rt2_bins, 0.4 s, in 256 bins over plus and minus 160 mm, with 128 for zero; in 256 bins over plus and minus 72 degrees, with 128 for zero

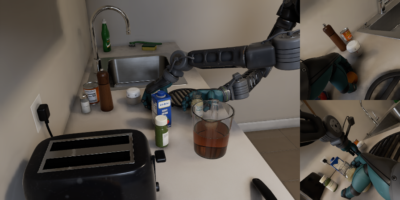R 608 109 54, 63 76 -14, 77 -64 0, 70, tips 15 4 124, 21 89 126, 4 89 125, -12 89 122. L 742 7 17, 0 -1 -100, -99 15 0, 37, tips 14 -19 124, 24 -70 126, 6 -72 125, -10 -43 56. Camera 841 946 525, -7 -89 -45, -99 10 -5

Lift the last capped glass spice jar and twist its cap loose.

0 105 101 145 128 128 128 69 128 128 128 128 128 128 128 128 128 128 128 128 128 136 185 128 128 128 102 128 133 128 128 119 128 128 121 128 128 131 135
